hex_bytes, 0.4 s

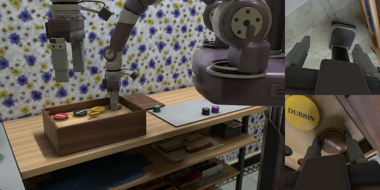R -121 398 1153, -1 100 0, 0 0 100, 54. L -170 145 669, 0 100 0, 14 0 99, 94. Camera 484, 0 29 96, 100 1 0

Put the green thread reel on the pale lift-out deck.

7FF7FD7E5800800800430800800800800800800000
